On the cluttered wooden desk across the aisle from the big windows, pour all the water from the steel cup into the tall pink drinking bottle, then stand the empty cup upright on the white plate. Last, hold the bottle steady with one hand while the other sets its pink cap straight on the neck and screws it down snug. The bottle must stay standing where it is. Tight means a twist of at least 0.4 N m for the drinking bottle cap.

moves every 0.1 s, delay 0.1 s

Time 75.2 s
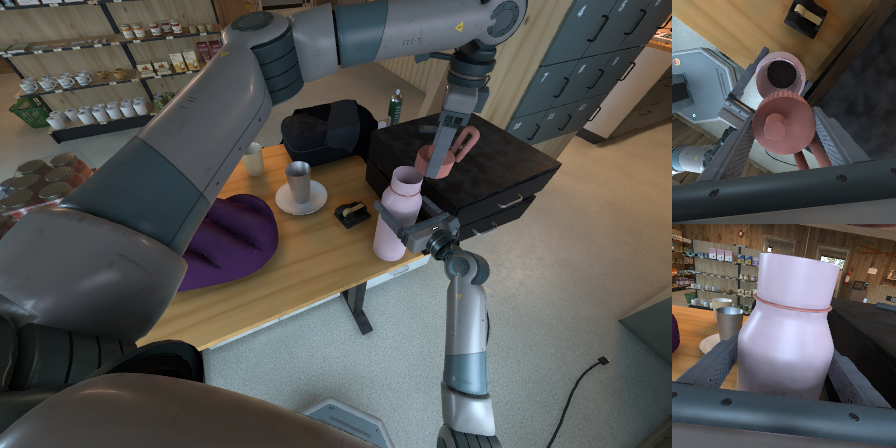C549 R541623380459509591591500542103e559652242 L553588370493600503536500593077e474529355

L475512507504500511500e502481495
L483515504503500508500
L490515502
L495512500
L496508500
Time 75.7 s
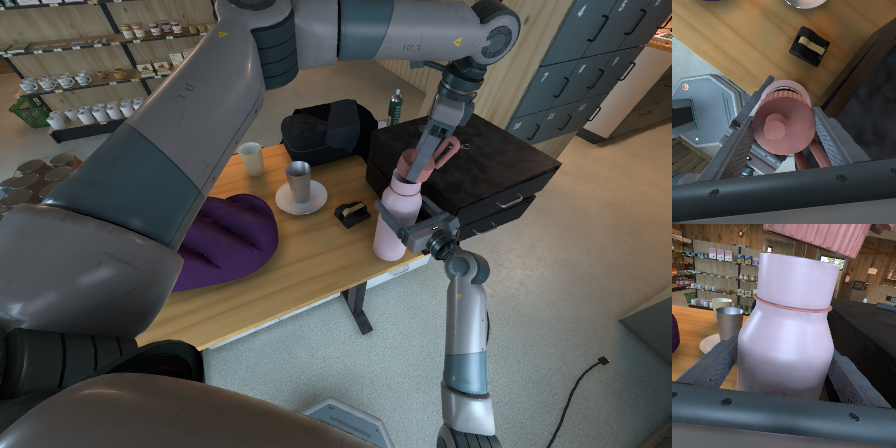C549 R541623380459509591591500542103e559652242 L546593372482598507536500593077e474525354

L495504500
L493501501
L492500502
L493500501500500499500
L495501501499500498500
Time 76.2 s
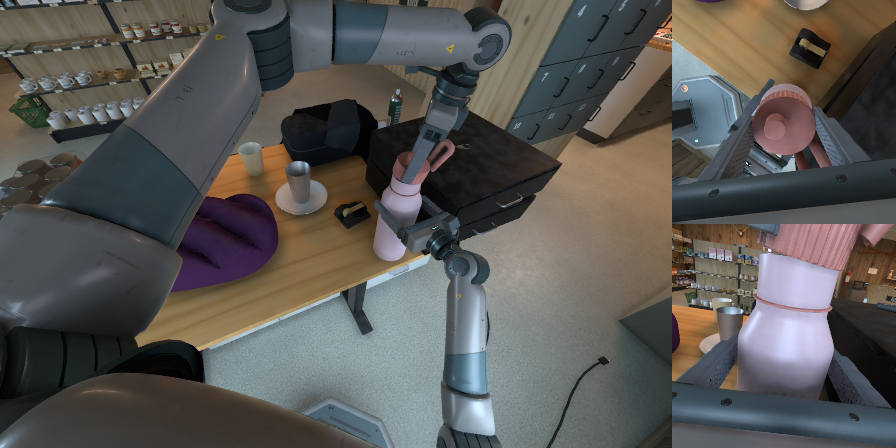C549 R541623380458509590591500542103e558652243 L544594373483598506536500593077e471525355

L496502500499500496500
L497503500498500494500
L497504500497499493500
L497505500497499492500
L499506499497500492500
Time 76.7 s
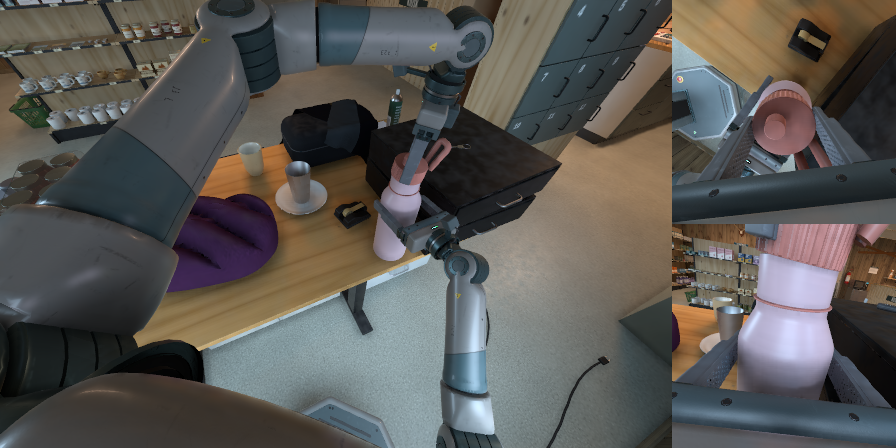C549 R541623380458509590591500542102e559652243 L543596373492600503536500593077e465527357

L500506499497500493500
L501505498498500495500
L502505498498500496500
hold
hold
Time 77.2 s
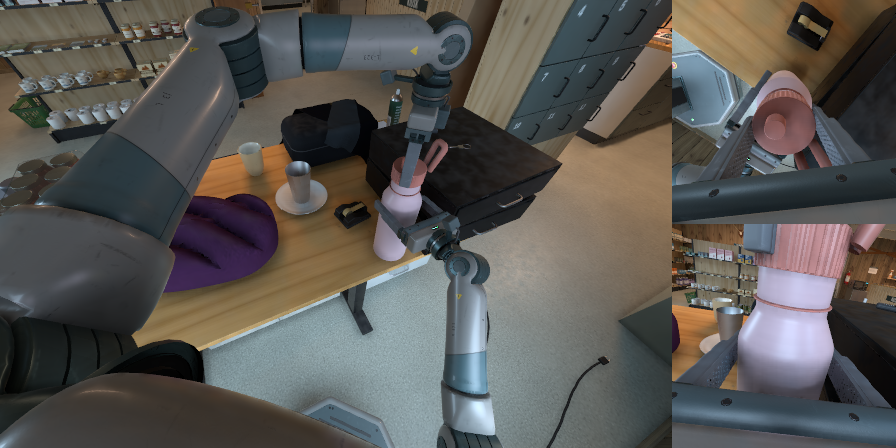C549 R541623380458509591591500542103e559652242 L544598373500600500536500593077e460531358

hold
hold
hold
hold
L501498498
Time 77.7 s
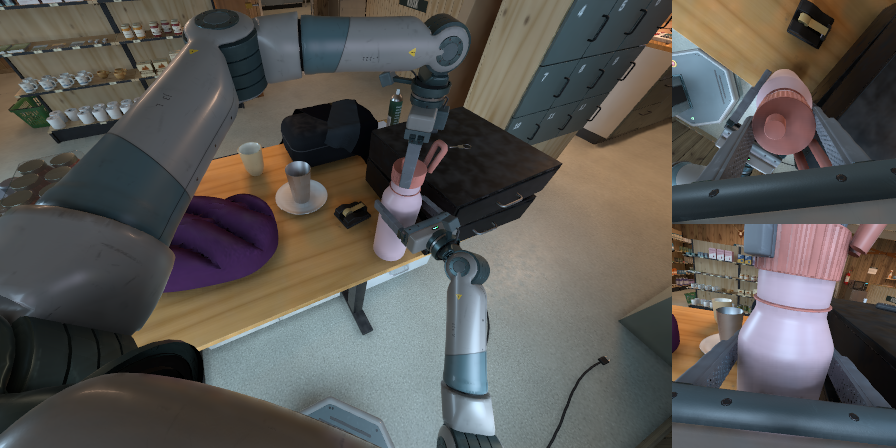C549 R541623380459509591591500542103e559652242 L544598373500600500536500593077e460531359

hold
hold
hold
L500501498
L500503498
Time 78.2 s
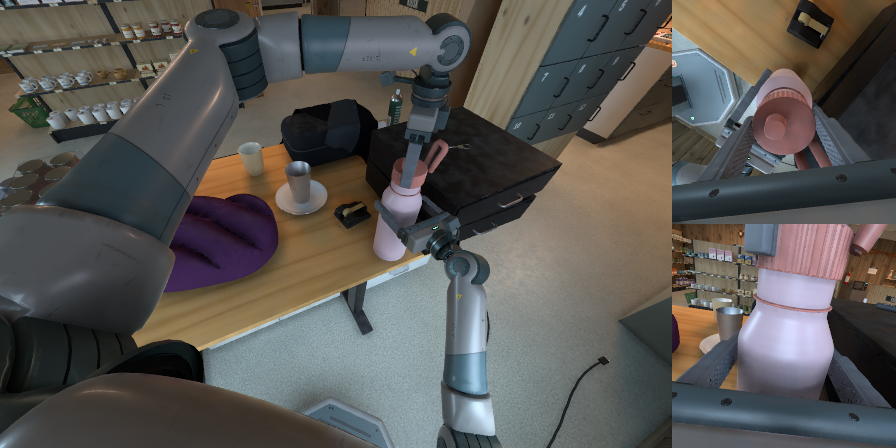C549 R541623380459509591591500542103e559652242 L544598373500600500536500593077e460531358

L500506498
L500507499
L500507499
L500507499
L500507499
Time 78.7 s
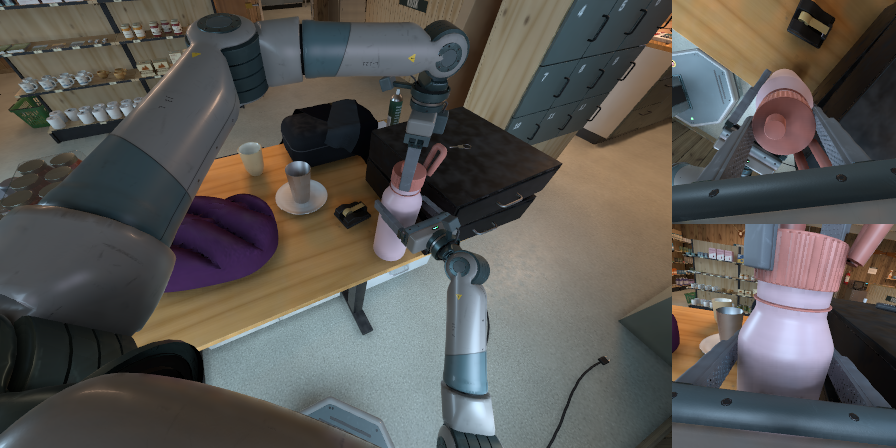C549 R541623380459509591591500542103e559652242 L544601373500600500536500593077e460532359

L500507498
L500507498
L500507498
L500508498
R500499499 L500499499
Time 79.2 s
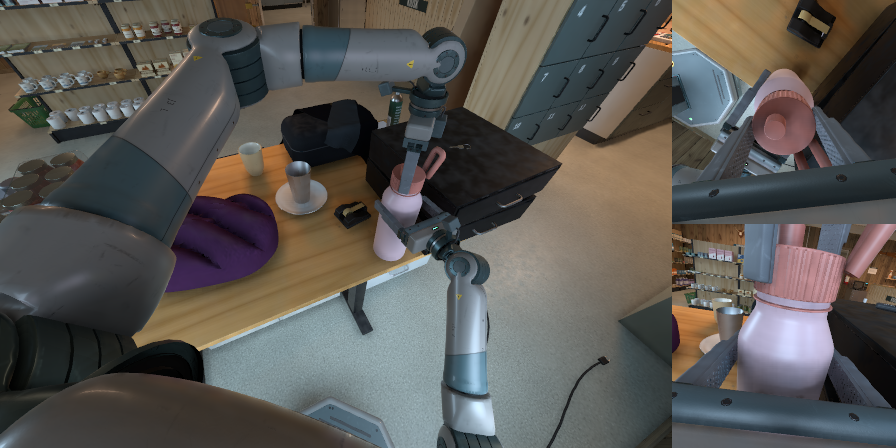C549 R541623380459509591591500542103e559652243 L544603373500600500536500593077e460533359

hold
hold
hold
hold
L500499498
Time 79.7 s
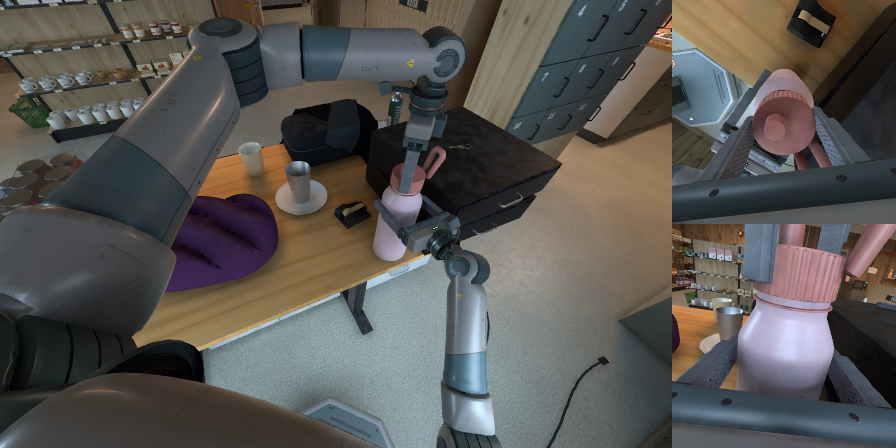C549 R541623380459509591591500542103e559652242 L544602373500600500536500593077e460533359

hold
L500500498
L500501498
L500503498500506500500
L500503498500514500500
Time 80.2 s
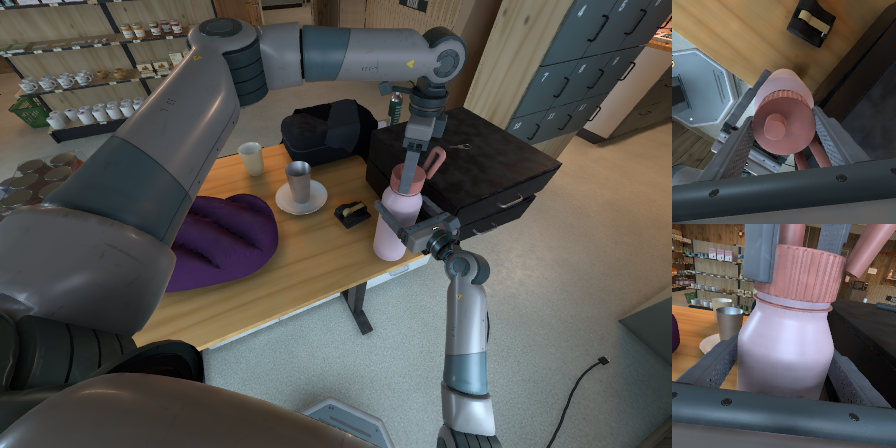C549 R541623380459509591591500542103e559652242 L544602373500600500537500593077e460533359

L500503499500527500500
L500503499500538500500
L500503499500546500500
L500503498501551500500
L501503498501553500500
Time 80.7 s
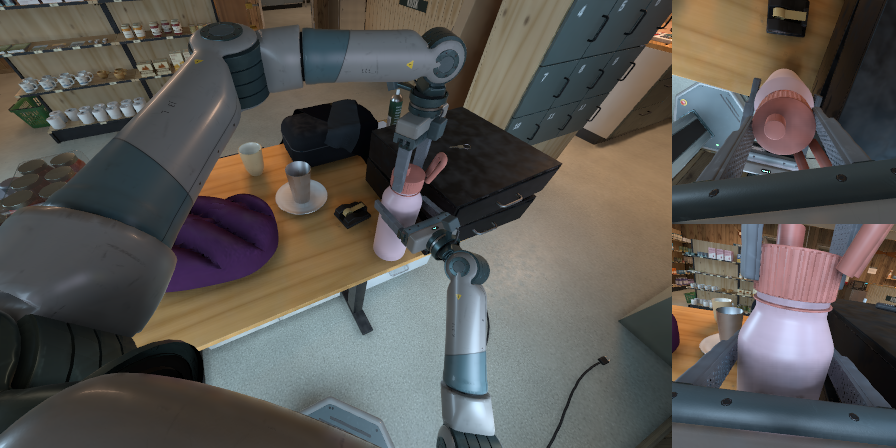C549 R541623380459509591591500541103e559652242 L544603373500600500571500570077e460534359

L501502498501553500500
L501502499501553500500
L500502499500553500500
L500502499500554500500
L500502499501554499500
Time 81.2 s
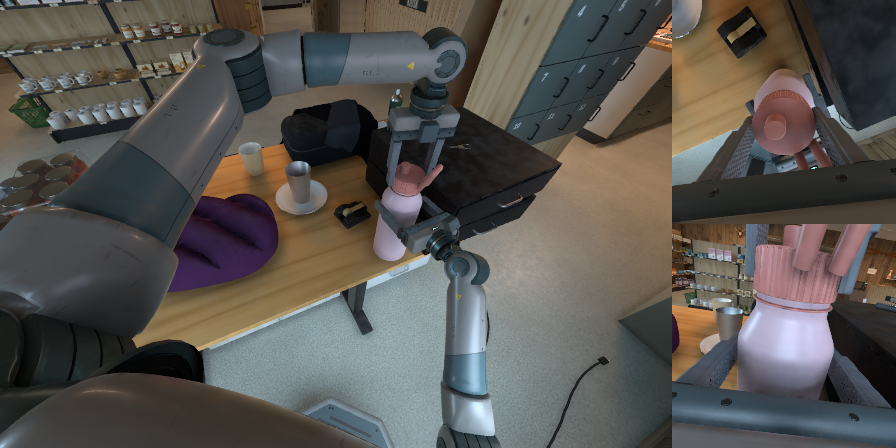C549 R541623380459509591591500541103e559652242 L544603373500600499600500498077e461537359

L500502498501554499500
L500502498501553499500
L500502499500553499500
L501502499500553499500
L501502499500554499500
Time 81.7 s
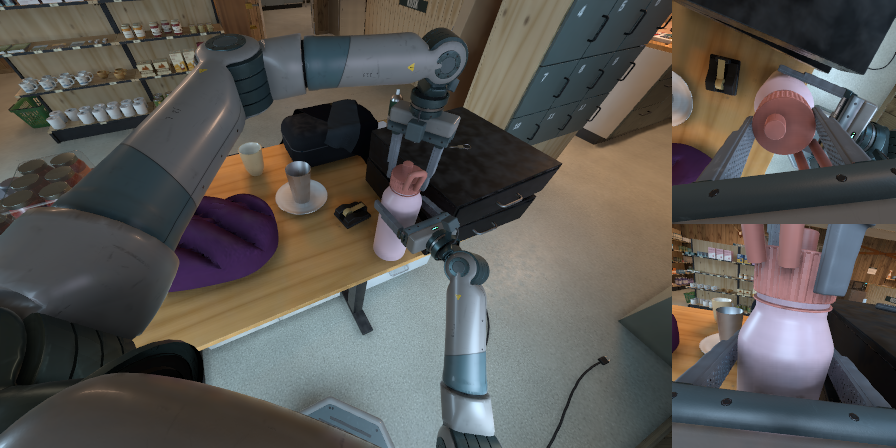C549 R541623380459509591591500541103e559652242 L544603373499600500573500431077e461538360

L500502498500554499500
L500502498500554499500
L500502498500553499500
L500502498500553499500
L500502499499553499500
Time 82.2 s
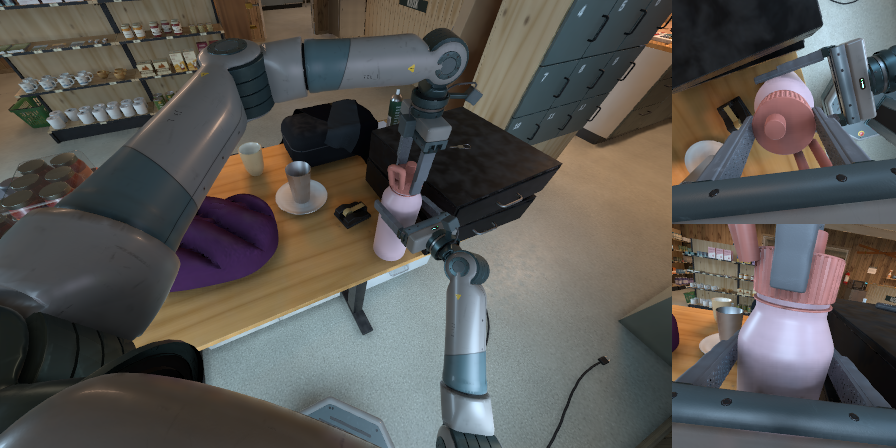C549 R541623380459509591591500541103e558652242 L544603373499600500508501400077e461540360

L500503499499554499500
L500503499499554499500
L500503498500554499500
L500502498499553499500
L500502498499553500500
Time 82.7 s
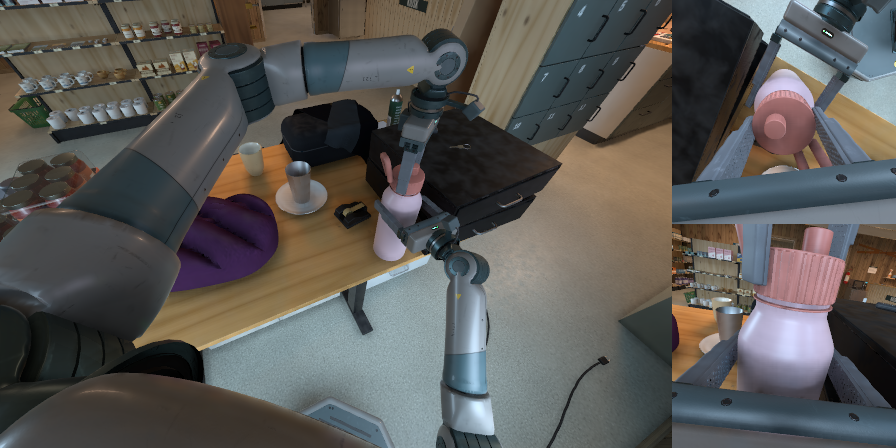C549 R541623380459509591591500541103e559652243 L544603373500600500439500421077e461541360

L500503498499553500500
L500503498499554500500
L500503498499553500500
L500503499499551500500
L500503499499546500500
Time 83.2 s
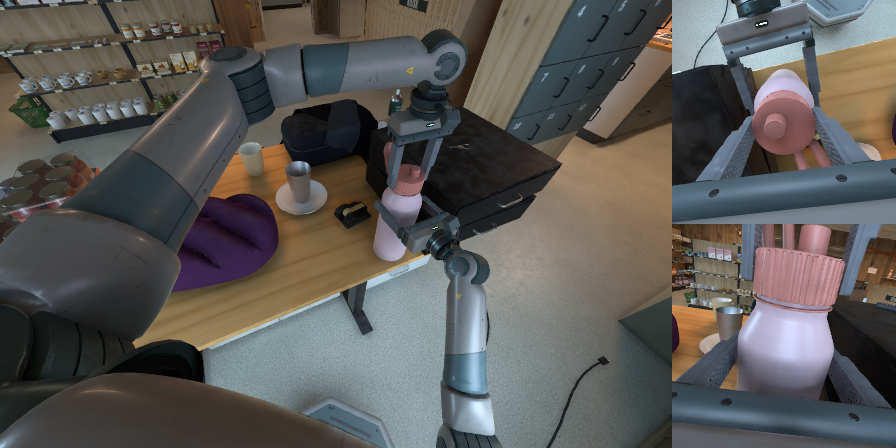C549 R541623380459509591591500541103e559652243 L544603373500600501402500481077e461542360

L500504499499540500500
L500504499500533500500
L500504499500527500500
L500504499500522500500
L500504499500520500500
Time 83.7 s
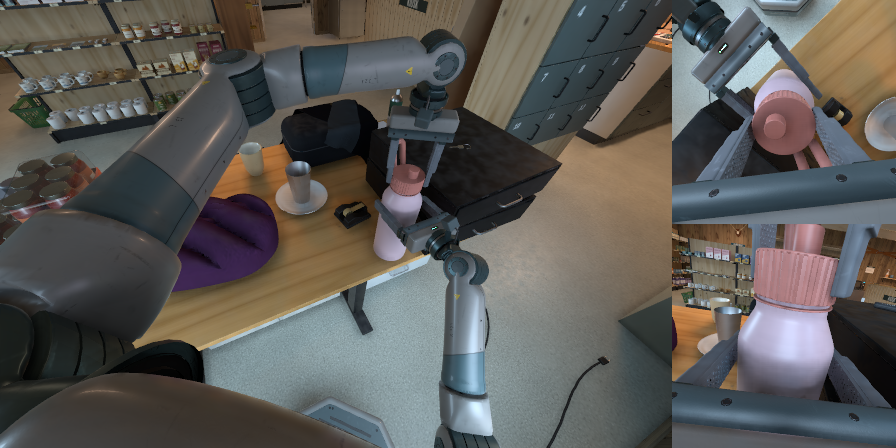C549 R541623381460509591592500540103e558652243 L545603373500600500403500524077e461543360

L500504498500518500500
L500503498500515500500
L500504498500511500500
L500504499500509500500
L500504499500508500500
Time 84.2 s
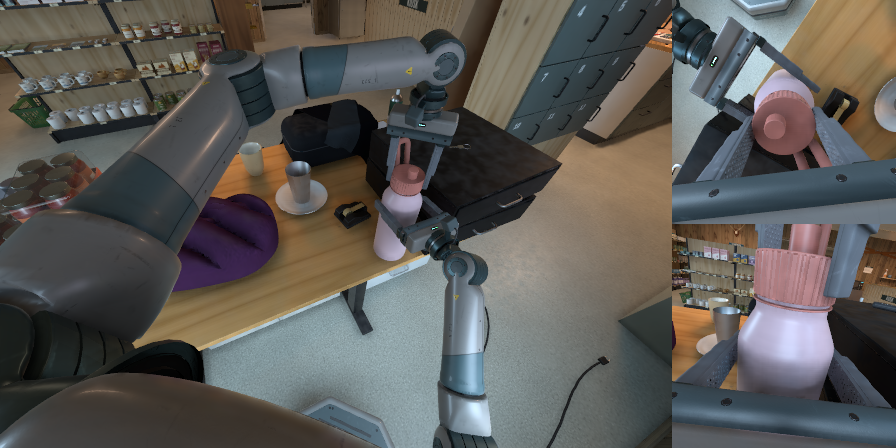C549 R541623381461509592592500539103e557652242 L544603373500600500407500538077e461543360

L500503499500509500500
R500499499500500500500 L500499499500500500500
hold
hold
hold
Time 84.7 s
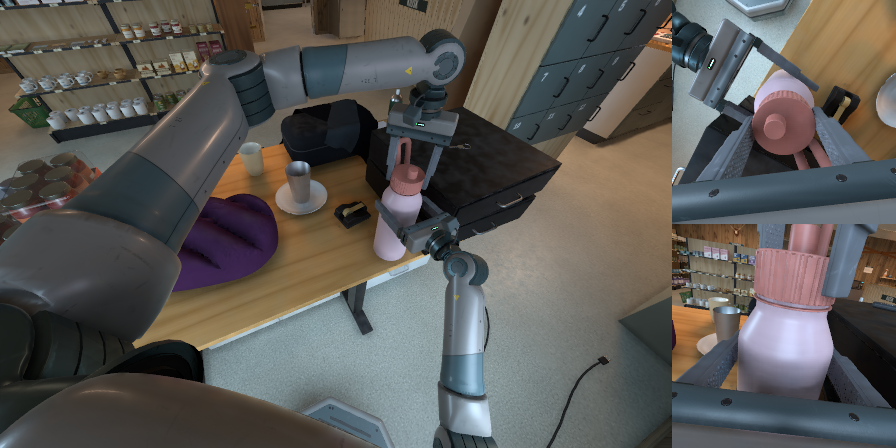C549 R541623380460509591592500540102e557652242 L544603373500600500409500541077e460543360

hold
hold
hold
hold
hold
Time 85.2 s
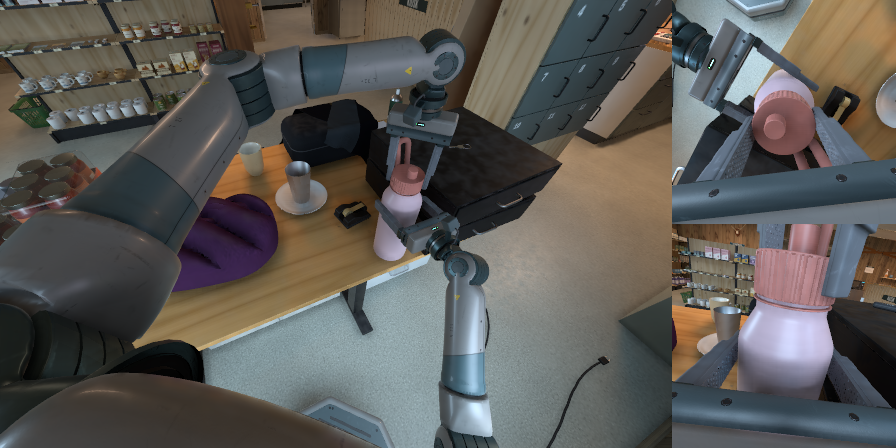C549 R541623380460509591592500540102e557652242 L544603373500600500409500540077e460543360

R500499500500501500526 L500499499500499500533
hold
hold
hold
R500499497 L500498498
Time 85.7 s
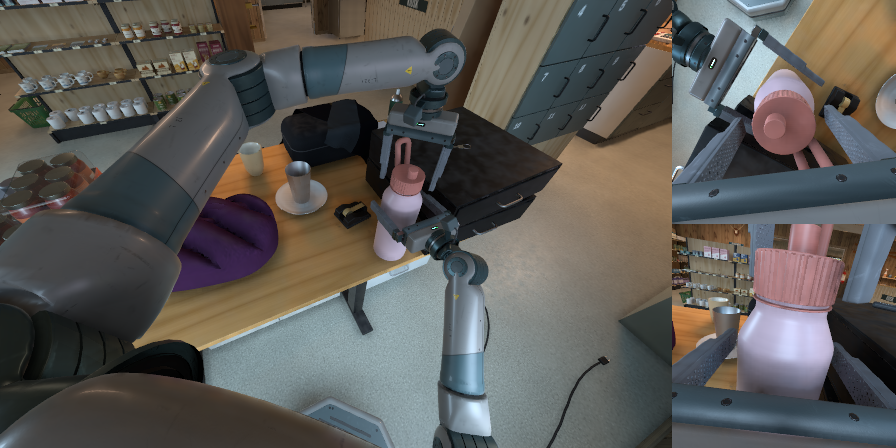C549 R541623380461509592592500539128e557652242 L544603373500600500408500540110e460543360

R503498492 L500490498
R505497486 L500480498
R509495478 L500465498
R512494471 L499455498501500499500
R515493464 L498447496505500496500
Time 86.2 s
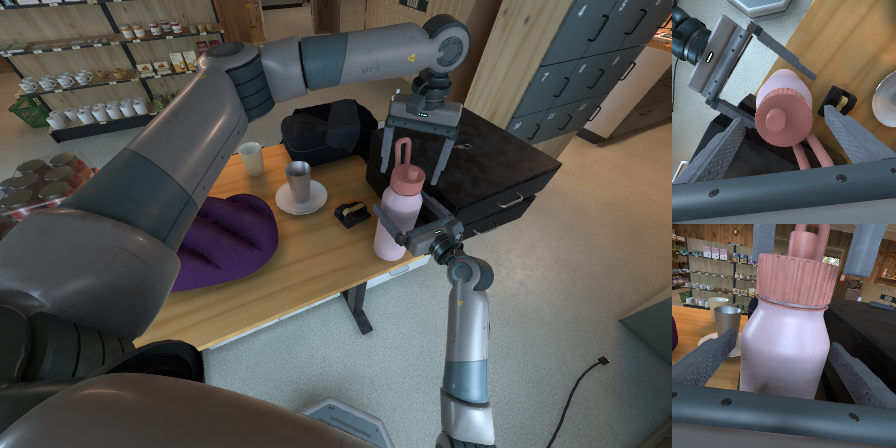C549 R544622375461509592592500539128e558654238 L544595373501600500408501540110e461538359

R517491460 L497446495509500493500
R517491460 L496452494512500490500
R515491463 L495462493513500489500
R512493469 L495473494512500491500
R510494476 L497481495510500492500
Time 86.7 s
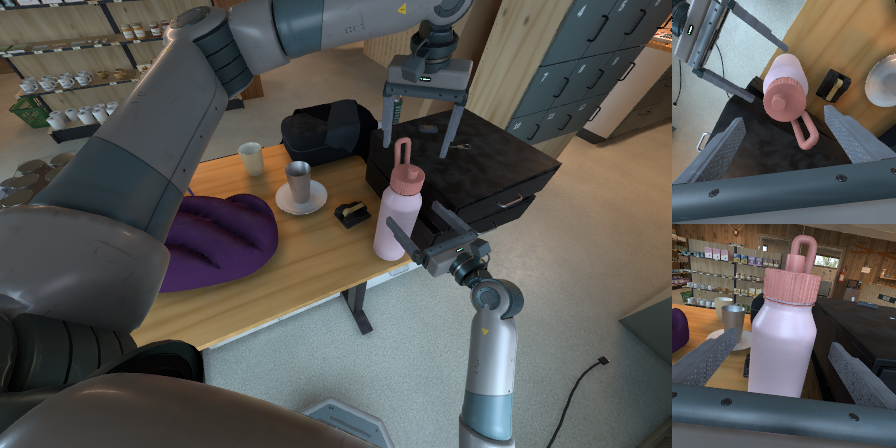C549 R550619360461509592592500539128e563656227 L543577371513598515409506540110e452529359

R507496484 L498489497
L499494498
hold
hold
hold
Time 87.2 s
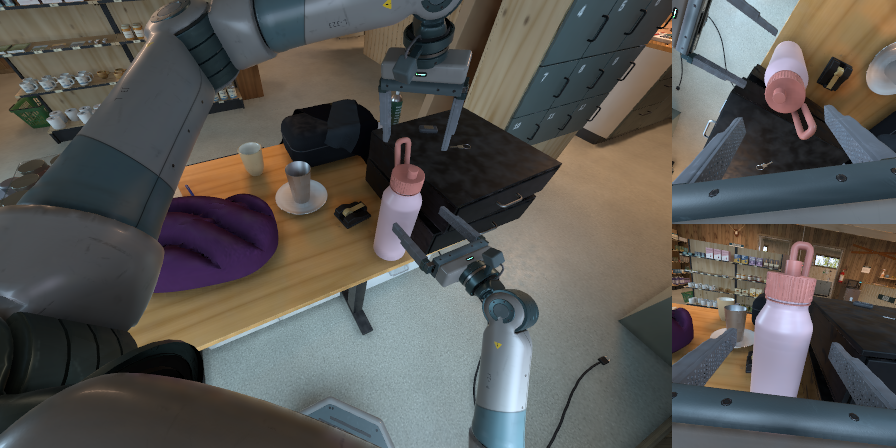C549 R552618356461509592592500539128e564656223 L542574371517597520409508540110e449528359

L500499498
hold
hold
hold
hold
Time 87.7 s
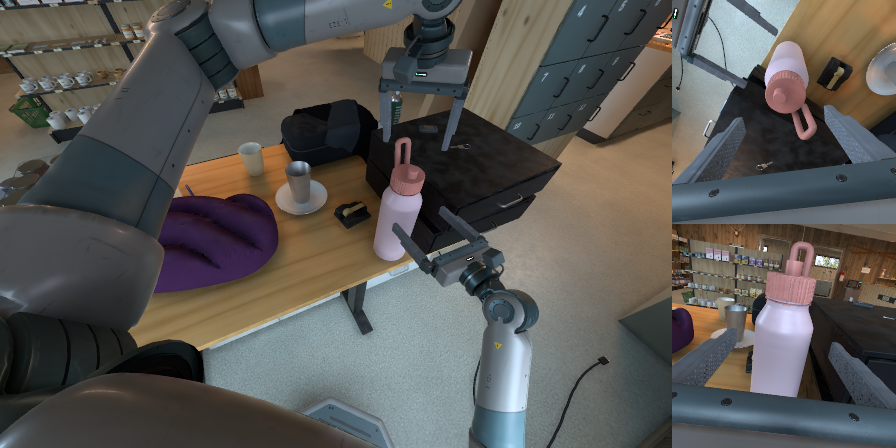C549 R552618356461509592592500539128e564656223 L543574371517597520409508540110e449528359

hold
hold
hold
hold
hold
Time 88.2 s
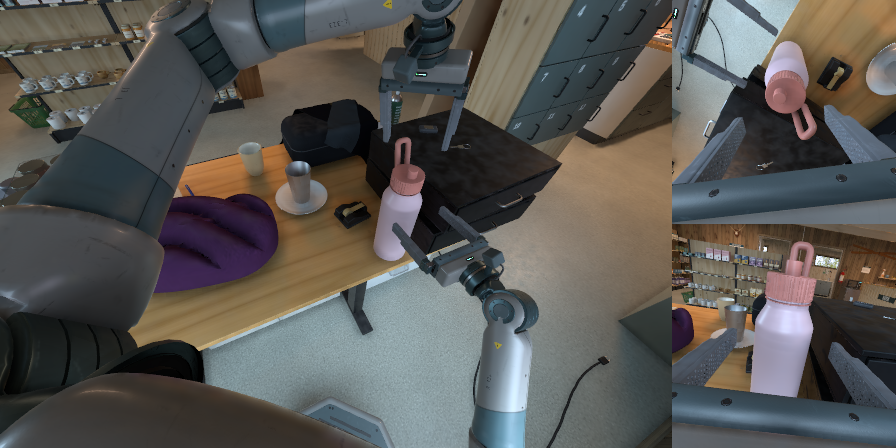C549 R552618356461509592592500539128e564656223 L543574371517597520409508540110e449528359

hold
hold
hold
hold
hold
